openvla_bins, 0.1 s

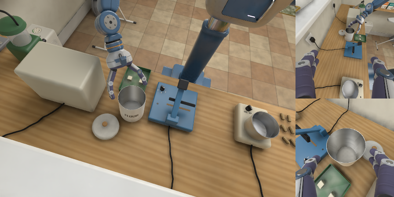R -76 -41 618, 25 88 41, -88 38 -28, 124, tips 0 -71 145, 12 70 147, -12 70 147. L 385 -1 339, -79 17 59, 15 -88 45, 126, tips 0 75 145, 12 -74 147, -12 -74 147. Camera 667, 9 -46 -88

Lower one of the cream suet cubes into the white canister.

127 118 130 135 118 122 250 128 128 128 128 128 128 128 128 128 128 128 128 128 128 128 255 128 128 128 128 128 128 128 128 128
